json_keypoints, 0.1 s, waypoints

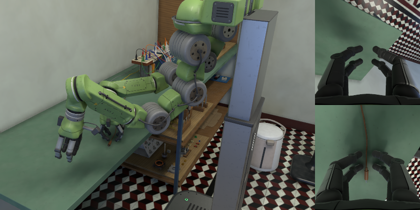R 408 229 18, 8 -19 -98, -92 -38 0, 21, tips 18 -19 146, 18 18 147, -18 20 145, -18 -19 146. L 363 556 141, 23 12 -97, -36 93 3, 22, tips 18 19 146, 18 -19 147, -18 -19 146, -18 19 146. Base. Camera -269 1155 742, 40 -81 -44, -89 -45 3
{"right": {"points": [398.4, 251.5, 135.5, 427.3, 236.5, 18.2, 389.0, 220.6, 18.1], "thumb": [18.4, -19.1, 146.2], "index": [18.4, 18.4, 146.5], "middle": [-18.4, 19.9, 145.5], "ring": [-18.4, -19.0, 145.5]}, "left": {"points": [336.1, 541.3, 257.4, 355.8, 575.3, 142.1, 371.0, 536.3, 140.7], "thumb": [18.2, 19.2, 146.3], "index": [18.4, -18.8, 146.6], "middle": [-18.4, -19.3, 146.4], "ring": [-18.4, 18.8, 146.2]}, "base": [0.0, 0.0, 0.000]}

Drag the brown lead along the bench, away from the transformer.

{"right": {"points": [402.1, 243.2, 174.3, 431.0, 227.9, 57.0, 392.5, 212.0, 57.0], "thumb": [18.4, -19.4, 146.2], "index": [18.4, 18.9, 146.5], "middle": [-18.4, 21.1, 146.7], "ring": [-18.4, -20.4, 146.8]}, "left": {"points": [336.4, 541.4, 257.2, 356.1, 575.5, 141.9, 371.2, 536.4, 140.6], "thumb": [18.2, 18.7, 146.3], "index": [18.4, -18.9, 146.6], "middle": [-18.4, -18.9, 146.3], "ring": [-18.4, 18.9, 146.2]}, "base": [0.0, 0.6, 0.000]}
